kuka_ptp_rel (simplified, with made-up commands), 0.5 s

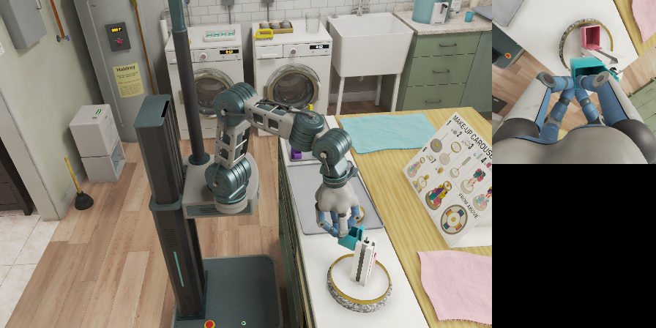R joints 84 -46 4 100 1 67 48, 375 -406 200, 12 -10 -99, 5 -99 11, 4, tips 0 -11 157, 13 0 157, 0 12 157, -9 0 157. Torso joints 583. Base. Camera 147 -1126 961, -1 81 -59, 100 -3 -5

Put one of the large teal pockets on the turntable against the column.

PTP_REL {A1 -7.31, A2 -0.74, A3 1.86, A4 8.53, A5 8.44, A6 -8.70, A7 27.69}
GRIP(0.0)
